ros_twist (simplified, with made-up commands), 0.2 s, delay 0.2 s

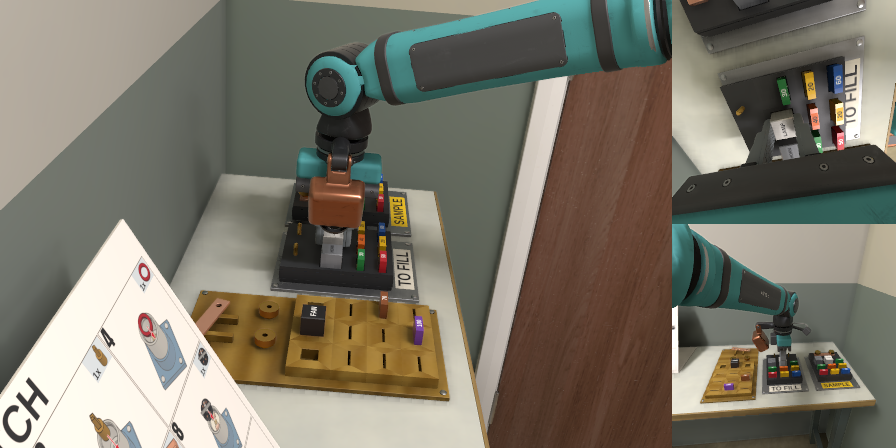R 443 -403 49, 0 0 -100, -95 31 0, 27. Camera 710 424 521, -27 -84 -46, -96 27 7

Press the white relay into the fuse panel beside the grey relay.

twist: {linear: {x: 0.002, y: -0.005, z: 0.026}, angular: {x: -0.01, y: -0.01, z: 0.00}}
gripper: {position: 0.037}
